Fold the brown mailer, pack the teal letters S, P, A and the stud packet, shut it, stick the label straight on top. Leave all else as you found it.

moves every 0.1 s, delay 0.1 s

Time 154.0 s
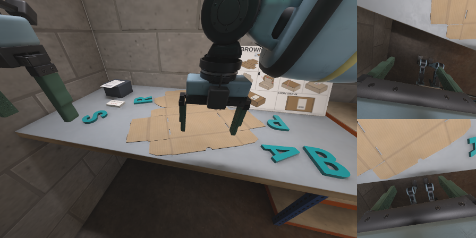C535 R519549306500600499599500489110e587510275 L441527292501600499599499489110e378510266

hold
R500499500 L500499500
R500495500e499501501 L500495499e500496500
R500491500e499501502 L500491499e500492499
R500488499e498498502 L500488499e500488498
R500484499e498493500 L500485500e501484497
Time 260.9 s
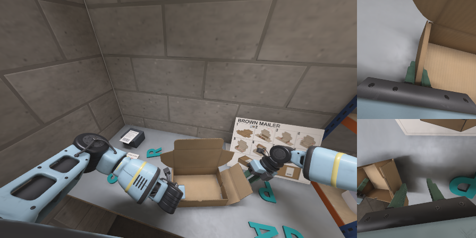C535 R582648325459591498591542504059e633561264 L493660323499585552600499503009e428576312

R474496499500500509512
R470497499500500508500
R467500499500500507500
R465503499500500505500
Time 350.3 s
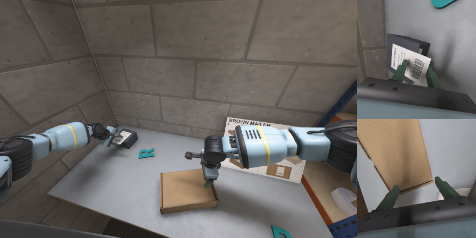C535 R531634325500599514497486599092e599550295 L400646394519585549470553420043e387566297

L501494502
L501496501501500500489
L498498497
L498497497501500500488
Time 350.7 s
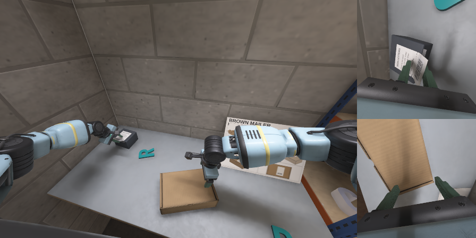C535 R531634325500599514497486599092e599550294 L401644395519585549470552420025e387565297

L498499495
L499498497501500500487
L499501496e498495498
L499503494
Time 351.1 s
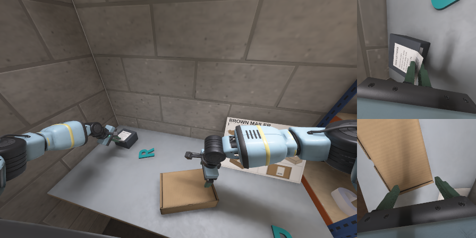C535 R531633325500599514497486599092e599550295 L400643393519585550470553421009e385564296

hold
L497508493
L497508495497500501500
hold
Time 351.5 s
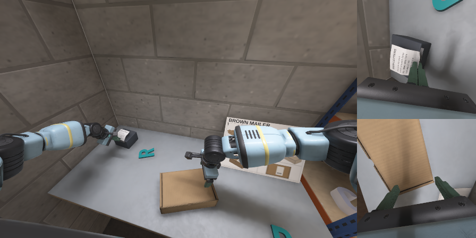C535 R531634326500599514497486599092e599550295 L400642393519583552471555422000e384563296

hold
L498500497
L499492500
L501481506
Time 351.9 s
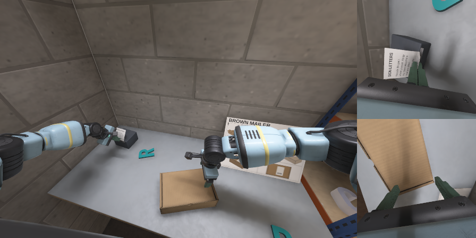C535 R531634326500599514497486599092e599550295 L400642393519584551471554421000e384562296

L504472510
L504470510
L503471509
L502471506
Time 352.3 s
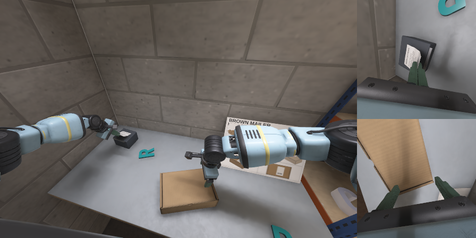C535 R531634326500599514497486599092e599550295 L401632396519585550470553421000e384558297

L501471503e497483499
L500476500
L500483500
L500491500
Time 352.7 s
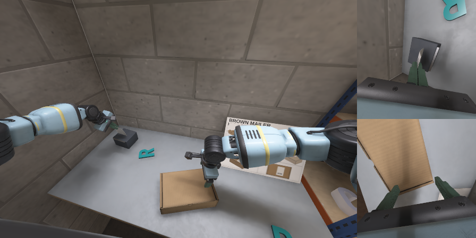C535 R531634325500599514497486599092e599550295 L402620397518585550470553421000e383551296

hold
hold
R515497500499500500500 L515495490501498500500
R530494499497500500500 L530490478503496500500
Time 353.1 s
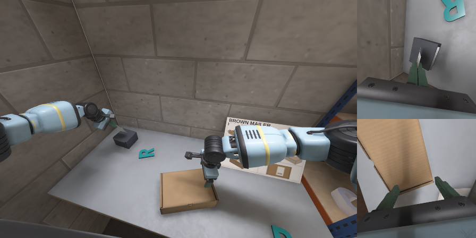C535 R531634325500599514497486599092e599550295 L402617397519585549470553420000e383550296

R537492499497500501500 L538485471505495500500
R534494499497500501500 L540486469504495500500e489480487
R521496500498500500500 L541486469504494499500
L542486470504494499500
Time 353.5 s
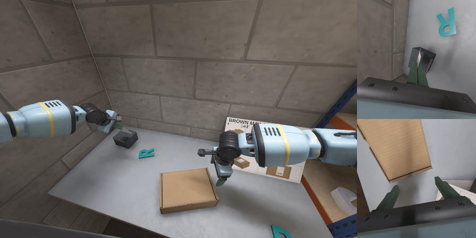C535 R545631325499599510497490599092e610548288 L416612386515582555475557422000e376542290

L541488470504495499500
L542490469504495499500
L543495468503494499500e508497508
L544500469501494499500
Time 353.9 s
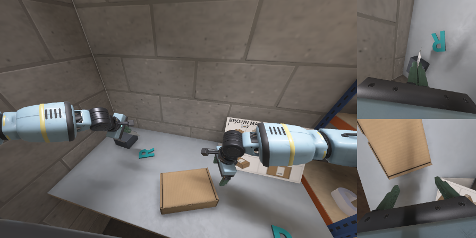C535 R547630325499600509497491600092e611548287 L435607372511578561482562424000e376540288

L543503470501494499500
L543506469500494499500
L543507468500495499500
L543507468500495500500e534502526
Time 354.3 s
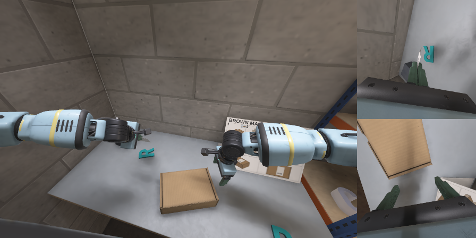C535 R547631325499600509497491600092e611548288 L454608359506577563490564423000e383540296

L543507469501494500500e540502528
L543507470501494499500e544505527
L543508469500495499500e548509525
L543507469500495499500e552510522
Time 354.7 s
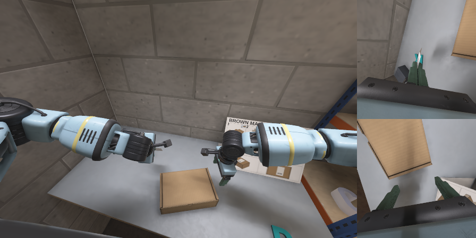C535 R547631325499600509497491600092e611548287 L473611345501576564496564424000e400542307

L543507469500494499500e556513518
L544507470501494500500e559515514
L544508470501495500500e560516509
L543509470501495500500e559517504
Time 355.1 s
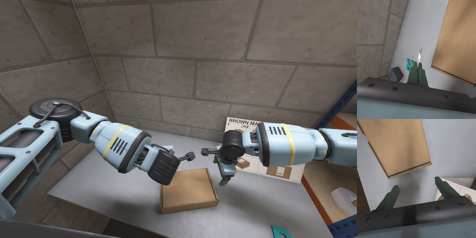C535 R547630325499600509497491600092e611547287 L492614331496576565503565424000e424547316

L539507472501495499500e554516500
L533505476501496499500e547508497
L519503486e529501497
L506501496
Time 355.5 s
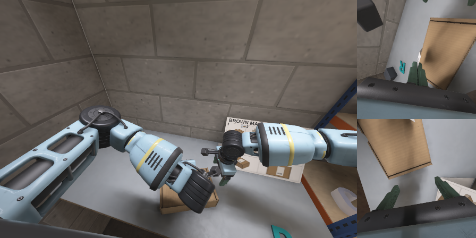C535 R547631325499600509497491600092e611548287 L509617319492575566509567426000e447553316

hold
hold
L500500500
hold
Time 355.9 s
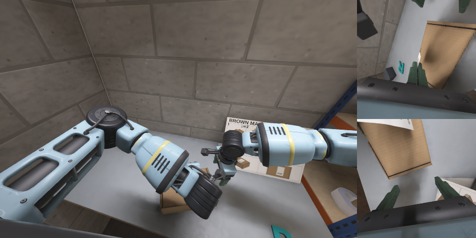C535 R547630325499600509497491600092e611547287 L511617318492574566509567426000e450553316

L503508501
L508524503500499500500
L509530501
L506523495
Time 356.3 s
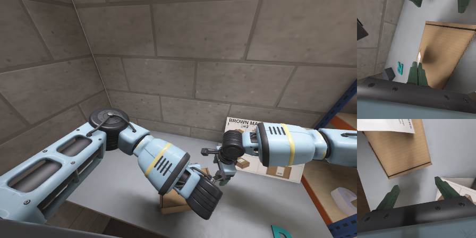C535 R547631325499600509497491600092e611548288 L512622319491575566510567426000e452556315

L502516491
L501513489
L500510492
L500505496
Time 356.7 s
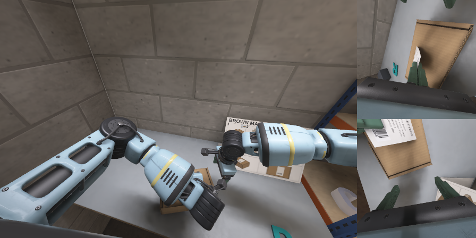C535 R547630325499600509497491600092e611547288 L514630316491574566510567426000e455562314

hold
hold
L500509500
L501518499500501500500e504507498
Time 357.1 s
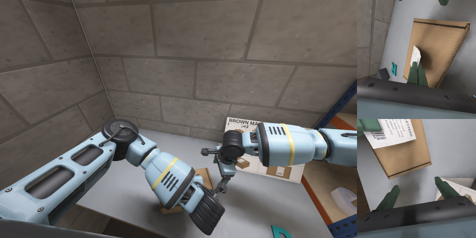C535 R547631325499600509497491600092e611547287 L514632315491574566510567426000e456563314

L501520496
L501517495
L500515495
L500513496499500500510
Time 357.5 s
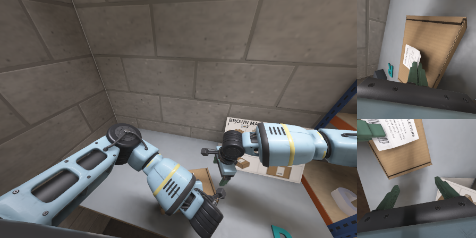C535 R547631325499600509497491600092e611547287 L514639314491574566509567426000e457567312

L500510497492500499509
L501506497485500499511
L500504498482500498500
L500506498481501498500
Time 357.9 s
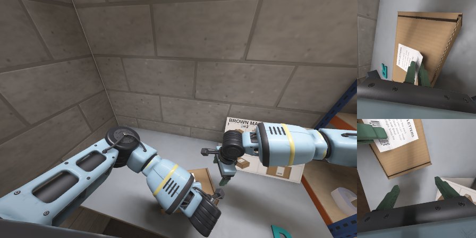C535 R547630325499600509497491600092e611547288 L514643313492581558510559420011e455569313

L499505499481501498500
R500500500 L499505500481500498500e482498503
L499504501481500498500
L499504501482500498504
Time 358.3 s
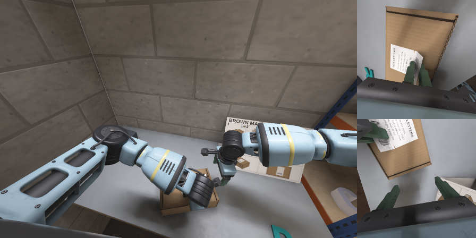C535 R547631325499600509497491600092e611548288 L515644312496594533511534406012e446568314

L499504501482500498500
L499505500482500498508
L499505499483500498500
L500505496486500498516
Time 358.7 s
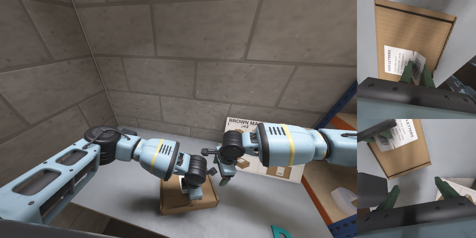C535 R547631325499600509497491600092e611548287 L515645312499600507512507401024e441570314

L500506493491500499500
L500505494498500500526
L500497491503500501500
L500489496506499501527
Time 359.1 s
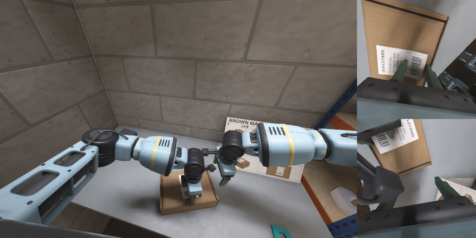C535 R547631325499600509497491600092e611548288 L515644309500600494512494401053e440571314

L499488513504500500500
L496495531501500500505
L495506530500500500500e497497500
L497513518
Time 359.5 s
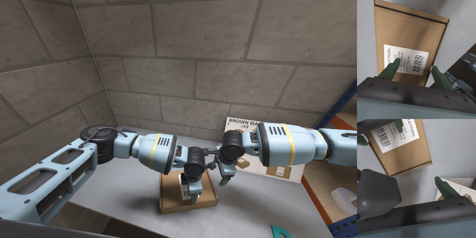C535 R547630325499600509497491600092e611547288 L514641314500600500513500401081e439569315

L500514507
L500511501
L500504499
L500499499499500500469
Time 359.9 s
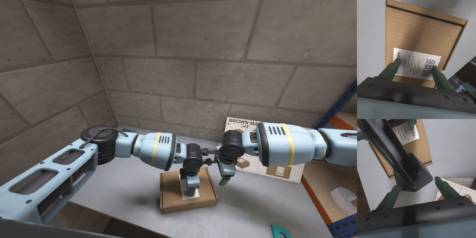C535 R547631326499600509497491600092e611548288 L514645320499600501513501401081e439569315

L500495499
L500493499499500500460
L500496500499500500460
L500501500499500499473
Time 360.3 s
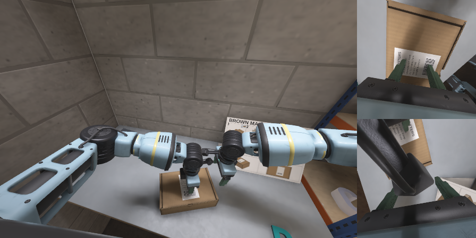C535 R547631325499600509497491600092e611548287 L513643319499600501513501401047e439569314

L500505500
L500506500500500500500
L500508499
L500509499
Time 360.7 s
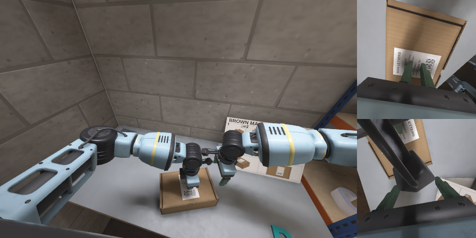C535 R547631325499600509497491600092e611548287 L513644319500600500513500401020e439570314

L500509499
hold
hold
L500509499
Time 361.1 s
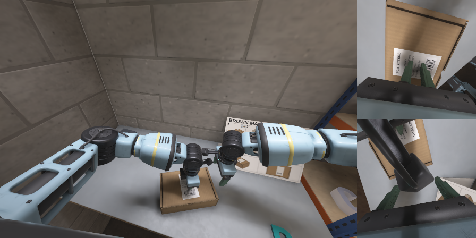C535 R547631326499600509497491600092e611548288 L514645320499600501513501401020e439570315

R502497500 L500507499
R508485497 L500497499
R515472494 L499484497499500500515
R519465491e519478483 L496466492e491480504
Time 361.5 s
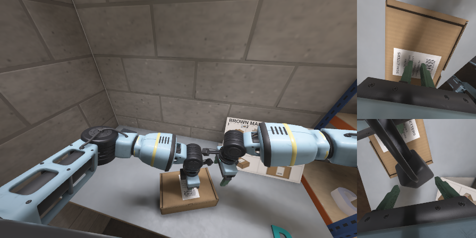C535 R548628324499600509497491600092e613546286 L513644319499600500513500401020e439570314

R517468490 L492457485500500499528e487474505
R510481494 L488457482
R503495498 L488460482499501500510
L491469486
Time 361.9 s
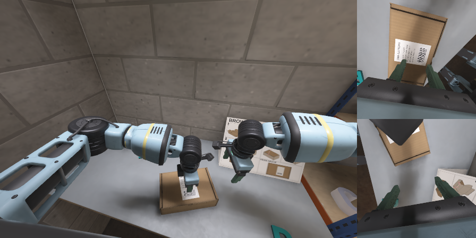C535 R555616321499600510497490599092e620539280 L510628314500600501513501401052e434560316

L494479490
L497488493
R500500500 L499494496
L499498499
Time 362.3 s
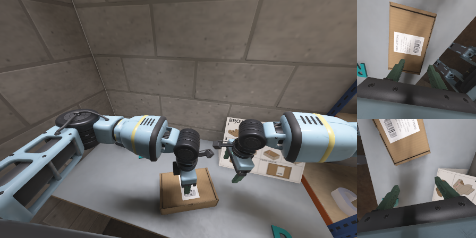C535 R555615321499600509497491600092e620539280 L507617308500600500512500401060e431555316

hold
hold
hold
hold
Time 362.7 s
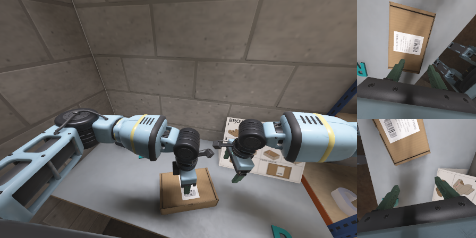C535 R555615321499600509497491600092e620539280 L507617308500600500512500401060e430555316

hold
hold
hold
hold
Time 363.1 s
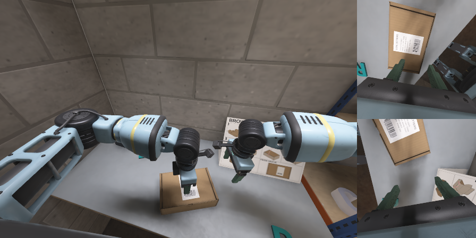C535 R555615321499600509497491600092e620539280 L507617308500600500512500401060e430555316

hold
hold
hold
hold
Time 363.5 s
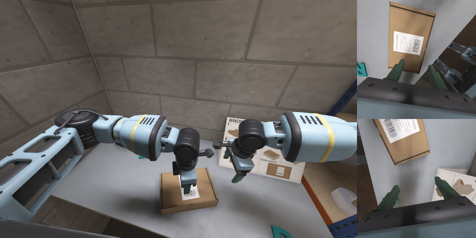C535 R555615321499600509497491600092e620539280 L507617308500600500512500401060e430555316

done
